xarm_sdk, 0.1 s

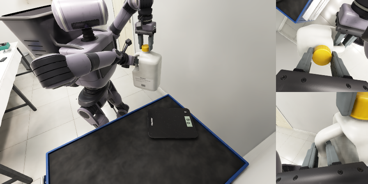R 328 12 172, 25 82 -51, 96 -29 1, 24. L 397 1 266, 0 3 -100, -97 26 1, 46. Camera 547 -655 546, -23 71 -67, 96 26 -6
right.set_servo_cartesian([328.0, 11.8, 171.5, 179.0, -59.0, 74.1])
right.set_gripper_position(217)
left.set_servo_cartesian([397.1, 0.6, 266.2, 179.6, 1.5, -105.0])
left.set_gripper_position(419)

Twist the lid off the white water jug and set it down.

right.set_servo_cartesian([328.3, 10.6, 175.6, 175.3, -59.8, 77.4])
right.set_gripper_position(0)
left.set_servo_cartesian([396.0, -0.4, 268.2, 180.1, 1.3, -79.5])
left.set_gripper_position(329)
